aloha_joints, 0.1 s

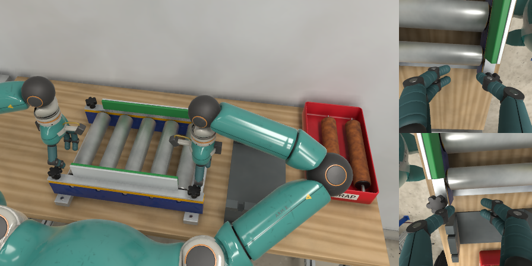R joints 140 84 -67 128 126 -100 81, 355 -185 121, 1 2 -100, 100 -1 1, 47, tips 0 -28 144, 12 36 146, -12 36 146. L joints 142 86 -70 128 -53 100 -102, 355 196 120, -1 0 -100, -100 0 1, 47, tips 0 29 144, 12 -36 146, -12 -36 147. Torso joints 309. Base. Camera -211 -262 920, 66 10 -74, 15 -99 1
[2.479, 1.505, -1.218, 2.238, -0.932, 1.752, -1.772, 0.37, 0.000, 0.029, 0.144, 0.012, -0.036, 0.146, -0.012, -0.036, 0.147, 2.451, 1.470, -1.169, 2.239, 2.204, -1.747, 1.412, 0.37, 0.000, -0.028, 0.144, 0.012, 0.036, 0.146, -0.012, 0.036, 0.146, 0.309, 0.000, 0.000, 0.000]

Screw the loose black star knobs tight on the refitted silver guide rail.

[2.493, 1.490, -1.207, 2.268, -0.908, 1.740, -1.724, 0.44, 0.000, 0.038, 0.145, 0.012, -0.036, 0.146, -0.012, -0.036, 0.147, 2.455, 1.507, -1.157, 2.276, 2.227, -1.750, 1.415, 0.44, 0.000, -0.038, 0.145, 0.012, 0.036, 0.146, -0.012, 0.035, 0.146, 0.309, 0.000, 0.000, 0.000]
